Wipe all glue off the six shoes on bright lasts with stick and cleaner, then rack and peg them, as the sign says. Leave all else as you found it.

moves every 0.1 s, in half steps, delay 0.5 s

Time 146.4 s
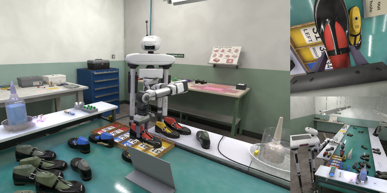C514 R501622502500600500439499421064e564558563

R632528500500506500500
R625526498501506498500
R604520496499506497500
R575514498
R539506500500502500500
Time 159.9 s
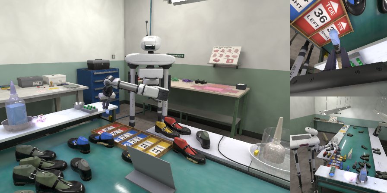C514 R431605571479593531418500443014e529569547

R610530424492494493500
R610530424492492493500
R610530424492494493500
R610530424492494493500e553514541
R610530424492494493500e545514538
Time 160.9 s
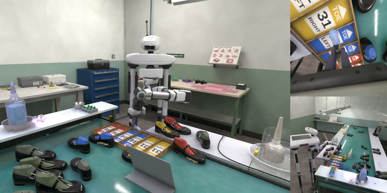C514 R487621531486598516425500434014e572576566

R610530424492494493500
R610530424493494491500
R610528424491494490500
R607528425490492492500
R602528427492494493500
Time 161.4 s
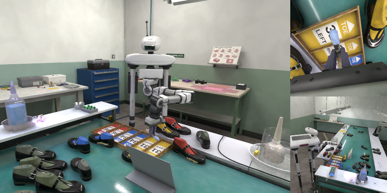C514 R516629511491599509429500430014e580578573

R582524441494496493500
R559516456496496494500
R531508475
hold
hold
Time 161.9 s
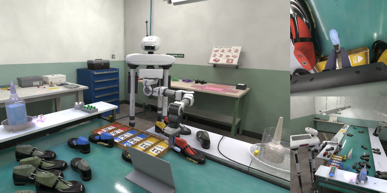C514 R544636491497600503433500425014e580579574

hold
hold
hold
R498498499
hold
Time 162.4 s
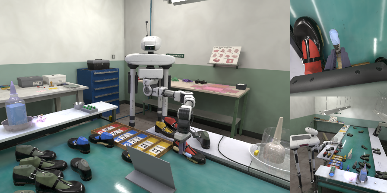C514 R555640483500600500435500424014e578580571

hold
hold
R493512512497480501500
R485528524497460503500e520524520
R480544535495440502500e527536531
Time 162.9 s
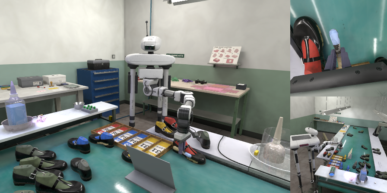C514 R554639483500600500435500424014e578580571

R476550540495430502500e528532534
R482542538497438503500e524524533
R492532533499456502500e518524526
R505512526499476502500e517508523
R514506525500490500500e517504523
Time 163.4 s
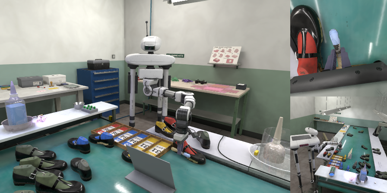C514 R552643487499600499450498413014e580582573

R512500513
hold
hold
R525504469
R548506435
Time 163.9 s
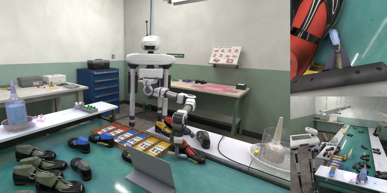C514 R550651495499600495488495401014e586588581

R580506417
R593502428
R558498466
R500498506
R451500539
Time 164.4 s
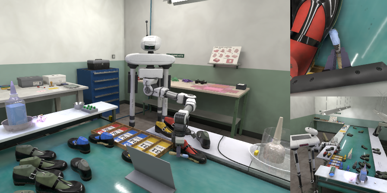C514 R554651492499600496489496401014e586588581

R430498561
R426498577
R434494578
R453496551
R478498509
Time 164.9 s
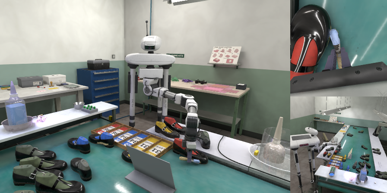C514 R564652483499600495489495401014e580588574

R519504449
R558506408
R591504410
R600500439
R562498478
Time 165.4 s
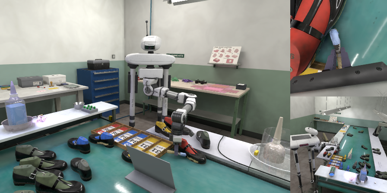C514 R549651498500600495489495401014e587588583

R505498510
R456500539
R429502563
R425500581
R436494581e533506544
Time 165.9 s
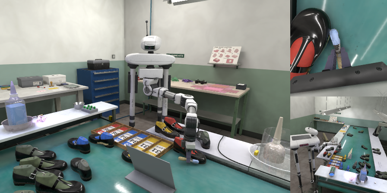C514 R566652481499600497489496401014e579587573

R454496553
R478500513
R518504451
R558506408
R591504412
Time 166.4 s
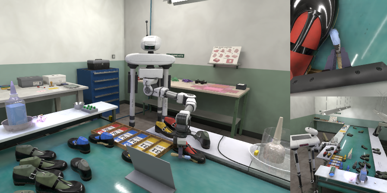C514 R555651491500600494487494401014e585587580

R599500441
R561498480
R505500510
R456500539
R430500561
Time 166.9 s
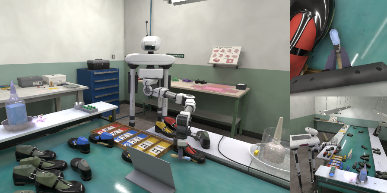C514 R556652486499600497489497401014e582588577

R425498581
R435496582
R454496553
R479500511
R518504451
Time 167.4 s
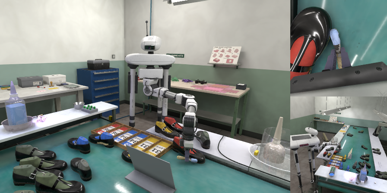C514 R563652484499600495487495401014e582587576

R558506408
R591504412
R599500441
R561498480
R511498506
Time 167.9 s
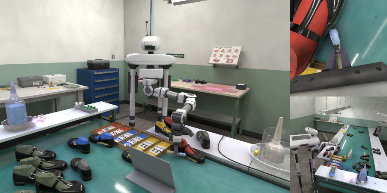C514 R549651496499600496489496401014e587587582

R491500514
hold
hold
hold
R465500532
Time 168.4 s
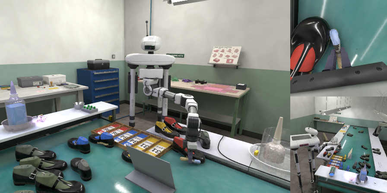C514 R566652481499600496489496401014e579587573

R432500562e530512539
R421500586e537512550
R434496584
R454498553
R478502513
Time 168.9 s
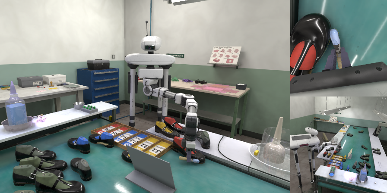C514 R565652483499600495488495401014e581587574

R520504452
R560506409
R591504412
R597500440
R559498479
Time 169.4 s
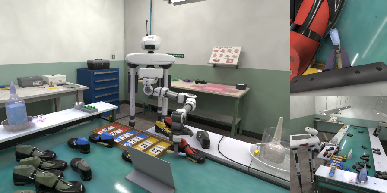C514 R549651498500600495488495401014e588588583

R505500510
R456502539
R432500562
R424500583
R434496584
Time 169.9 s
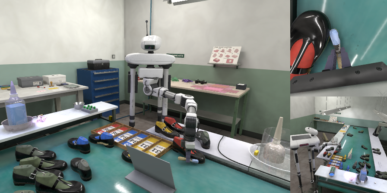C514 R564652482499600497489497401014e580588574

R454498553
R478500513
R518504453
R559506411
R591504412
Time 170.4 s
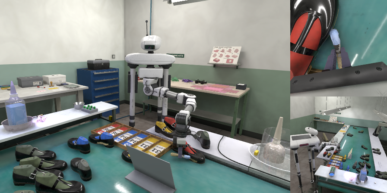C514 R553651494500600494487494401014e585588580

R600502439
R560498478
R505498510
R455500541
R432500562
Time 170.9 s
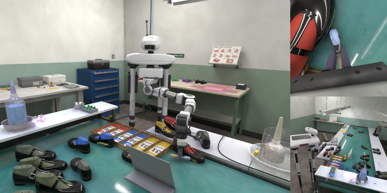C514 R556652487499600497489497401014e583588577

R425500581e536510548
R435496582
R454498555
R478500513
R519504454
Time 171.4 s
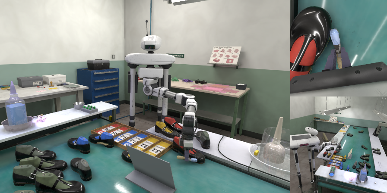C514 R560651486500600494487494401014e582587576

R559506411
R591504412
R598502438
R560498478
R511500506
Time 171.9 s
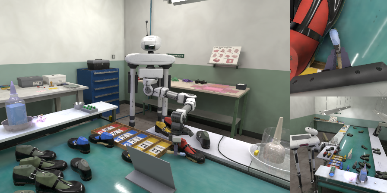C514 R549651497499600496489496401014e587588583

R489500513
hold
hold
hold
R467506532
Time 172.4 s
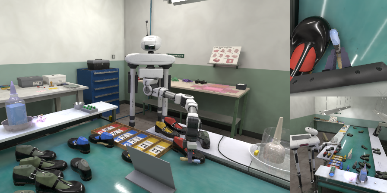C514 R566652482499600496489496401014e579588573

R432510562
R421508586
R434500584
R456498554
R478500513
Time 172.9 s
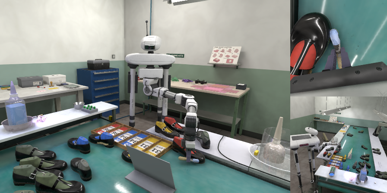C514 R564652483499600495488495401014e581587575

R519504454
R560506409
R591506410
R597502440
R561498480
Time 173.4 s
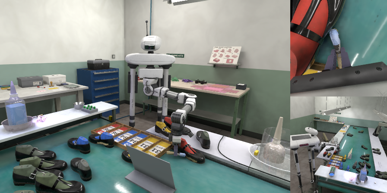C514 R549652498499600495488495401014e588588583

R507498511
R457500541
R429500565e531512542
R424500583e534514547
R434498584e529508541
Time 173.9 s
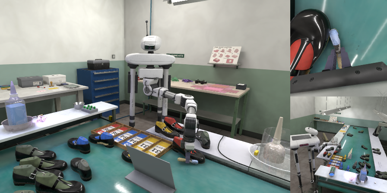C514 R565653482499600497489496401014e580588574

R454498555e517500523
R478500513
R519504454
R559506411
R591504412
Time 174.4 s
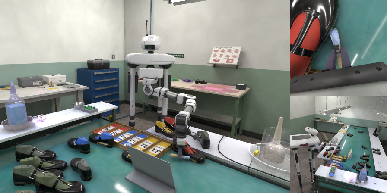C514 R552652494499600494487494401014e585589581

R597500440
R560496478
R505498510
R457500540
R431502564
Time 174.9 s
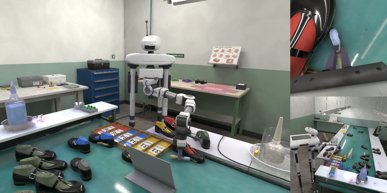C514 R556653487499600497489497401014e583589577

R424500583
R434496584
R454498555
R473498520504500501500
R494486487504518500500
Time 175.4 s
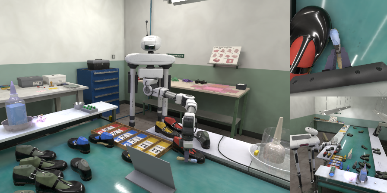C514 R560653486500600494487494401014e582588576

R512468468503540499500
R523454455504560500500
R528448449505568498500
R523454455503560497500
R518466468501544498500
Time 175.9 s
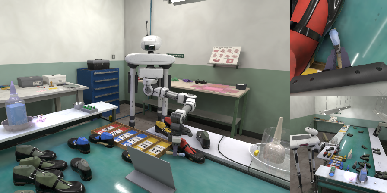C514 R548652498499600496486496401014e587588583

R511482483500524500500
hold
R500500500499502497500
R500500500
R500500500500500500500
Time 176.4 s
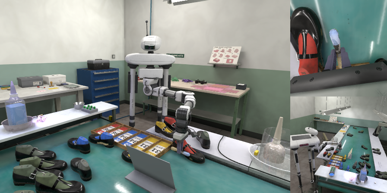C514 R553641487499600500441500420014e581581574

hold
R500504500500498500500
R507514498499484502500
R512528496497466501500
R519544494497446503500
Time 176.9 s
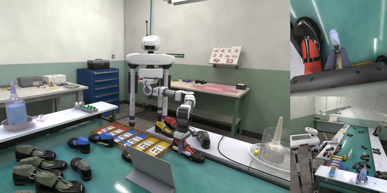C514 R554639486500600500435500424014e580580573

R522552493495434502500
R523550496496438500500
R518538498496450500500e504528506
R507522509497470501500
R495508526
